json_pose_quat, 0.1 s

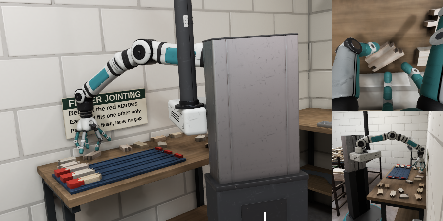R 521 550 54, 0 0 -100, 54 84 0, 60, tips 0 -38 147, 113 -37 129, 22 30 147, -22 31 147, -113 -37 129. Base. Camera -995 413 439, 98 -16 -15, -17 -98 -7
{"arm": {"position": [0.521, 0.550, 0.054], "rotation": [0.000, -0.281, -0.960, 0.001], "gripper": 0.060, "thumb": [0.000, -0.038, 0.147], "index": [0.113, -0.037, 0.129], "middle": [0.022, 0.030, 0.147], "ring": [-0.022, 0.031, 0.147], "little": [-0.113, -0.037, 0.129]}, "base": [0.000, 0.000, 0.000]}

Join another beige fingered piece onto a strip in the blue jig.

{"arm": {"position": [0.523, 0.550, 0.054], "rotation": [0.001, -0.281, -0.960, 0.000], "middle": [0.023, 0.031, 0.147], "little": [-0.112, -0.036, 0.130]}}
